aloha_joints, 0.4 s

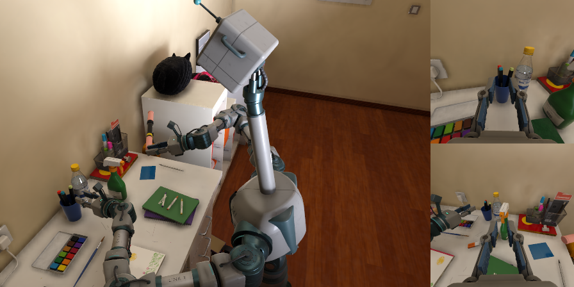R joints 120 57 -85 137 40 -69 -104, 557 -145 286, 92 25 -29, 27 -96 0, 19. L joints 102 36 -93 102 4 -53 -91, 736 84 177, 97 -22 -14, -22 -97 0, 27. Torso joints 166. Base. Camera 40 772 1053, 21 -79 -58, -96 -28 4
[1.783, 0.629, -1.626, 1.787, 0.070, -0.933, -1.588, 0.29, 2.096, 1.003, -1.476, 2.394, 0.700, -1.203, -1.809, 0.20, 0.166, 0.000, 0.000, 0.000]

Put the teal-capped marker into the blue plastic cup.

[1.818, 0.719, -1.611, 1.984, 0.116, -1.042, -1.611, 0.29, 2.096, 1.002, -1.476, 2.392, 0.700, -1.204, -1.810, 0.20, 0.165, 0.000, 0.000, 0.000]
